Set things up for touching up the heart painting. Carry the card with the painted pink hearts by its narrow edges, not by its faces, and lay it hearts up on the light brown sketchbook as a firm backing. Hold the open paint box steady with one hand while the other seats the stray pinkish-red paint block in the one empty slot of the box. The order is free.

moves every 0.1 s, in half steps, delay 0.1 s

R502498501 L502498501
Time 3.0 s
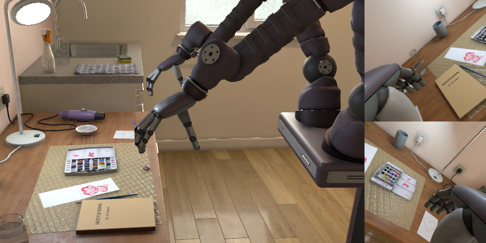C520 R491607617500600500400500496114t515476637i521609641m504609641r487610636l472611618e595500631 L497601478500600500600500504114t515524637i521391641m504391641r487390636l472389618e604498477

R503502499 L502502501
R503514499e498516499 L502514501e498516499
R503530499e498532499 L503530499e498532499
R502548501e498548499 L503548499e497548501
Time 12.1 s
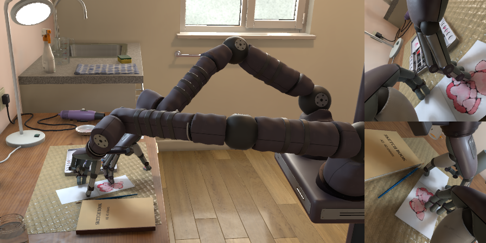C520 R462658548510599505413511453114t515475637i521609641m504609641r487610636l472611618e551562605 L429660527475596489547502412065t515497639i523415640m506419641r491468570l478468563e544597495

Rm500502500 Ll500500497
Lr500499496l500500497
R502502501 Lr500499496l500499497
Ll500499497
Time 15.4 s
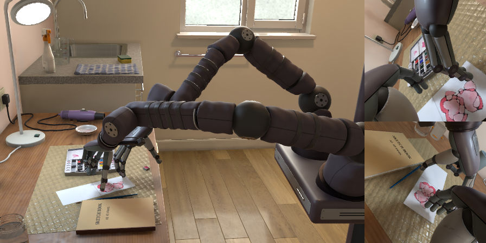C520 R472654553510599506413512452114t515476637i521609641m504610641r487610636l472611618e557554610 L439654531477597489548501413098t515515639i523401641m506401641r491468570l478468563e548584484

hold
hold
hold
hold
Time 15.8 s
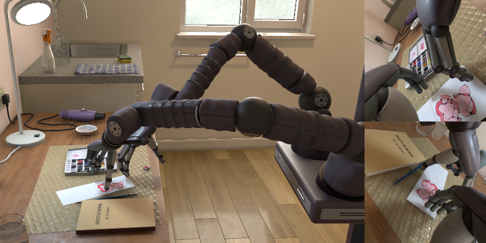C520 R474654554511599506413512452114t515476637i521609641m504610641r487610636l472611618e558552611 L441654532478597489549501413098t515515639i523401641m506401641r491468570l478468563e549582483

R500504500500496500500 L503508499500498500500
R499510502500494500500 L503518497500496500500e497514497
R499514502 L503526497
R499512502 L503524499
R502508501 L502516501
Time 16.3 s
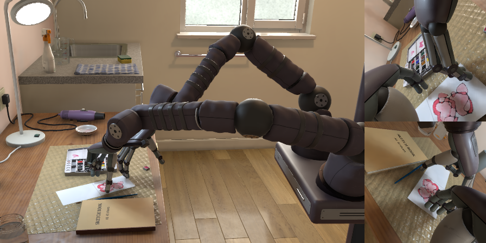C520 R474656554511599506415512450114t515476637i521609641m504610641r487610636l472611618e558553612 L441657532479597489551501414098t515515639i523401641m506401641r491468570l478468563e549583483

R502504501
R503504499 L501504498
hold
R502504501 L502502501
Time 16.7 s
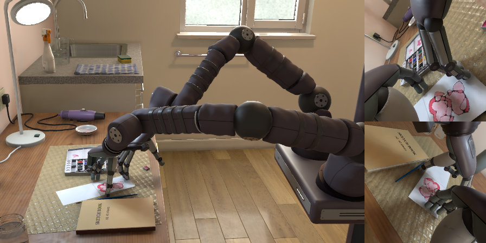C520 R474657554511599506415512449114t515476637i521609641m504610641r487610636l472611618e557554611 L441660532479597489551501414098t515515639i523401641m506401641r491468570l478468563e549584483

R502504501 L502502501
hold
R502504501 Li501500500
hold
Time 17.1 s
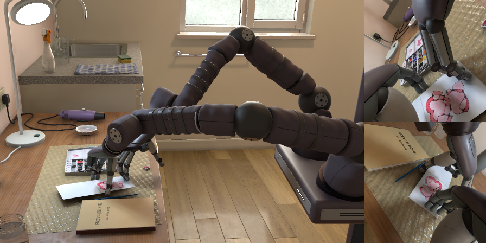C520 R473658554510599506415512449114t515476637i521609641m504610641r487610636l472611618e557554611 L441660532479597489551502414098t515515639i523401641m506401641r491468570l478468563e549585483

hold
hold
Lt500493500i500506500m500506500
Lt500487500i500512500m500512500
Lt500488500i500512500m500512500
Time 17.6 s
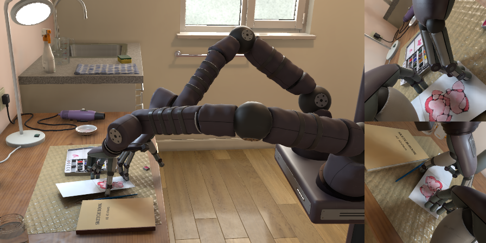C520 R473658554510599506415512449114t515476637i521609641m504609640r487610636l472611618e557554611 L441660532478597489551502414096t515513640i524402640m506402641r491468570l478468563e549585483

Lt500501500i500507500m500499500
Lt500497500i500502500m500502499l500500499
Lt500494501m500503499r500500496l500500497
hold
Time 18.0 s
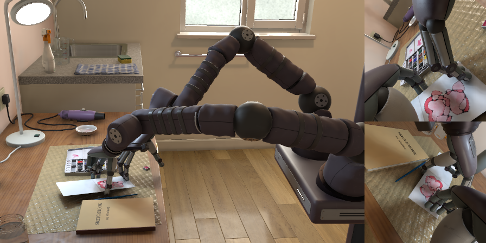C520 R473658554510599506415512449114t515476637i521609641m504609640r487610636l472611618e557554611 L441660532478597489551502414087t515509640i524407640m506406641r491468570l478468563e549585483

Ll500499497
Lt500494501i500503501r500499496l500499497
hold
L503500499r500499497l500499497
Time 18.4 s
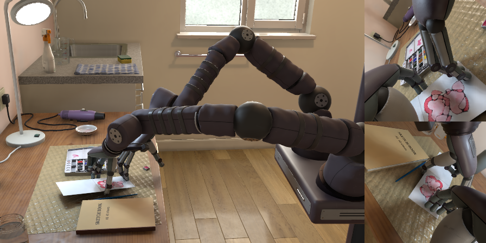C520 R473658554510599506415512449114t515476637i521609641m504609640r487610636l472611618e557554611 L441660532479597489551502414086t515507640i524406640m506406640r491467565l477468558e549585483

L503500499r500499497l500499497
hold
hold
R504488501
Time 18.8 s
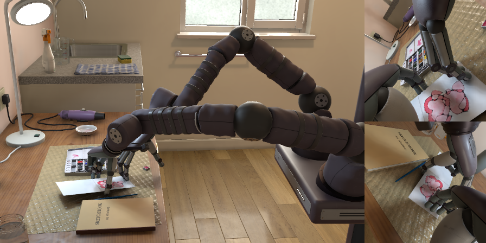C520 R473658554510599506415512449114t515476637i521609641m504609640r487610636l472611618e557554611 L441660532479597489551502414086t515508640i523406641m506406640r491466561l477467555e549585483

R504474501
R506462502 Lt500495501l500499500
R507456503 L503498499r500500501
R520458510 L502486501
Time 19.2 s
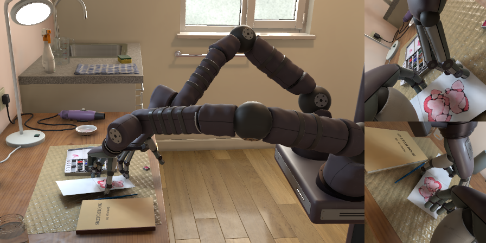C520 R474655554510599506415512449114t515476637i521609641m504610641r487610636l472611618e558553612 L441660532479597489551502414085t515507640i524407641m506406640r491466560l477466555e549585482

R531460519500502500500 L503472499
R541464527500512500500 L503460499
R539468531502524501500 L505456493499502502500
R528476526504534501500 L509466482499506502500
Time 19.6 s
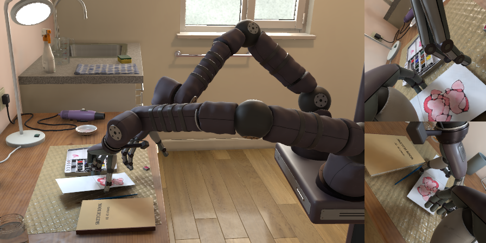C520 R478648557510599506414512451114t515476637i521609641m504610641r487610636l472611618e563548614 L441656531479597489551501414085t515507640i524407641m506407640r491466561l477466555e549583482

R516484519505540504500 L516478465499510502500
R505490515507542505500 L523488447499516502500
R499492513507544505500 L528496429499520502500
R496494511505544504500e504492467 L532498420499524502500
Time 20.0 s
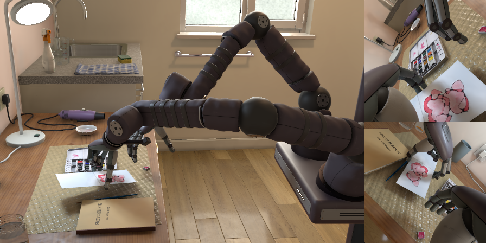C520 R481645561510599506405512471114t515476637i521609641m504610641r487610636l472611618e569541610 L443652527477597489546501411085t515507640i524407641m506407640r491466561l477466555e551581478

R494494510505544504500e499498470 L533500416499524502500
R494496510505544504500 L535498417499524502500
R494496510507544505500 L535500417499524502500
R493498508507542505500 L533500416499526502500
